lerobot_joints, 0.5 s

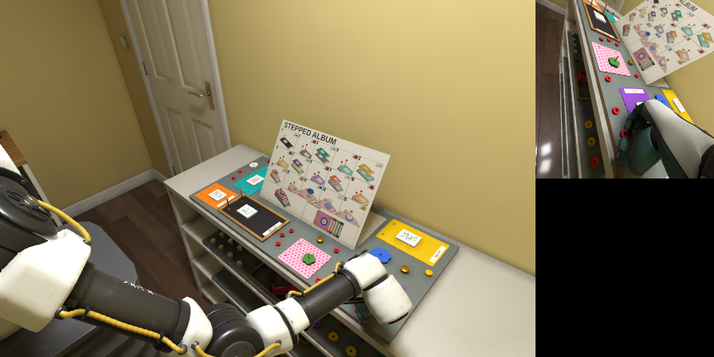R joints 28 24 58 54 -69 -63, 524 -363 811, 0 0 -100, 72 69 0, 4, tips 17 32 106, 19 60 108, 6 43 74, -10 40 66, -22 39 60. Torso joints 440. Base. Camera 58 -586 1558, 56 62 -56, 70 -71 -8
{"j1.pos": 27.6, "j2.pos": 24.1, "j3.pos": 58.4, "j4.pos": 53.6, "j5.pos": -68.7, "j6.pos": -62.8, "grip.pos": 5, "thumb_x.pos": 17.1, "thumb_y.pos": 32.2, "thumb_z.pos": 106.4, "index_x.pos": 18.5, "index_y.pos": 59.7, "index_z.pos": 107.9, "middle_x.pos": 6.2, "middle_y.pos": 43.5, "middle_z.pos": 74.4, "ring_x.pos": -9.8, "ring_y.pos": 40.0, "ring_z.pos": 66.0, "little_x.pos": -21.5, "little_y.pos": 39.2, "little_z.pos": 59.7, "t1.pos": 439.5, "forward.pos": 0.0, "left.pos": 0.0, "turn_left.pos": 0.0}

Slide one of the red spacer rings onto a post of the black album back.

{"j1.pos": 27.6, "j2.pos": 24.1, "j3.pos": 58.3, "j4.pos": 53.5, "j5.pos": -68.6, "j6.pos": -62.9, "grip.pos": 0, "thumb_x.pos": 17.6, "thumb_y.pos": 34.3, "thumb_z.pos": 104.6, "index_x.pos": 18.4, "index_y.pos": 56.6, "index_z.pos": 105.9, "middle_x.pos": 6.2, "middle_y.pos": 43.5, "middle_z.pos": 70.2, "ring_x.pos": -9.8, "ring_y.pos": 40.0, "ring_z.pos": 61.8, "little_x.pos": -21.0, "little_y.pos": 39.3, "little_z.pos": 55.6, "t1.pos": 439.5, "forward.pos": 0.0, "left.pos": 0.0, "turn_left.pos": 0.0}
